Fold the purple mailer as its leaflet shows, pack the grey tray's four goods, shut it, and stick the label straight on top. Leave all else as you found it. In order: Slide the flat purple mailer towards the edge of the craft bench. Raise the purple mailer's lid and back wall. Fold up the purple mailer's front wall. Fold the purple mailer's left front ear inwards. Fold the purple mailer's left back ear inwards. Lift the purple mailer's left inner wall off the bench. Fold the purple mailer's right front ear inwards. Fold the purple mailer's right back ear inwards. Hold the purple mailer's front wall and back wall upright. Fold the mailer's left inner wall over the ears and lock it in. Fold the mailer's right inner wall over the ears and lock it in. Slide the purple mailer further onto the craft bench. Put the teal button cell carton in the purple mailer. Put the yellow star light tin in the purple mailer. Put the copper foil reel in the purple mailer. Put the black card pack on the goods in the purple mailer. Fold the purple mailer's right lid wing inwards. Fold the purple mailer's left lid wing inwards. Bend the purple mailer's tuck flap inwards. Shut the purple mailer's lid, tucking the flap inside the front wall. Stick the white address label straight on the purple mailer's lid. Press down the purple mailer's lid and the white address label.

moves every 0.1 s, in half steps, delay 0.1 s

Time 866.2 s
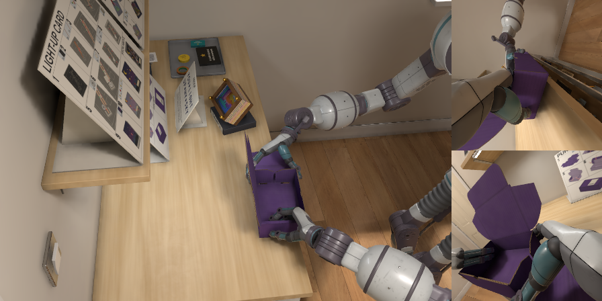C545 R545808520507549413400498490119t520474644i529643643m506641648e670793619 L541806464425564518489514402005t519449652i530423653m506422654e671765368

Lt498492498i500501500
hold
Lt497493497
Rt501504502i500498501m500495502 Li500501500
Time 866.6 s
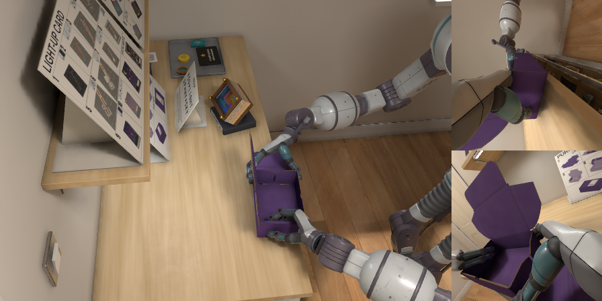C545 R545808520507549413400497491119t519474644i530643644m506641648e671793619 L540806463420557520486515402006t520449653i530423653m506422654e673767369

Rt500501501i500499501m500498501
Rt500499500i500501500m500500499 Lm500501500
Rt497500499i500501499m500501499
Rt501499499m500501499
Rt500499498i500501498m500501499
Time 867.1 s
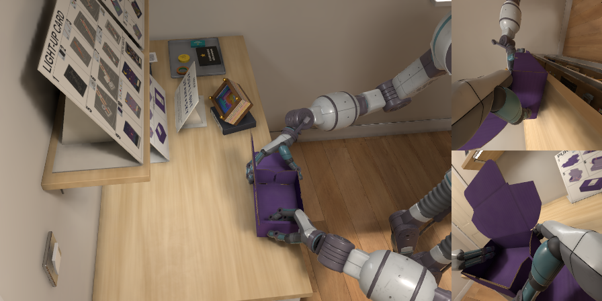C545 R546808520507549413400497490119t518473644i530644643m506642648e670793619 L540806464420556520486515402007t520449652i530422654m506422655e673767369

Rt501496498i500504497m500503498
Rt499496497i500504497m500504497
Rt500496498i500502499m500503498
Rt500497498i500499501
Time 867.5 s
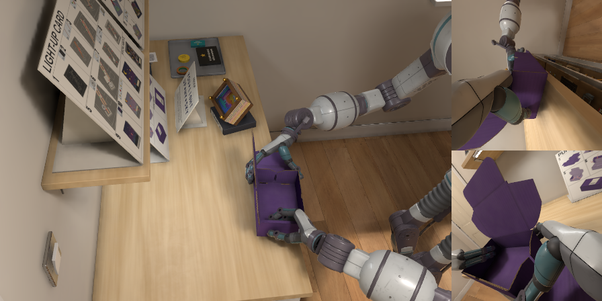C545 R546808520508549413401498490119t518470642i530647640m506645646e670793619 L540806464420556520485515402006t519449652i530422654m506422655e673767369

Ri500498502
Ri500497502 Lm500503499
Rt501501500i500497502
Ri500497502
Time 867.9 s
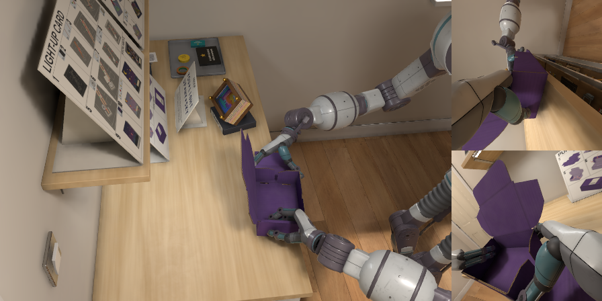C545 R546808520508549413401498490119t517468640i530646641m506646645e670793619 L540806464420556521485515402006t518448652i530422654m506422655e673767369

Rt501499500
Rt501497499i500497501
hold
Rt501498499
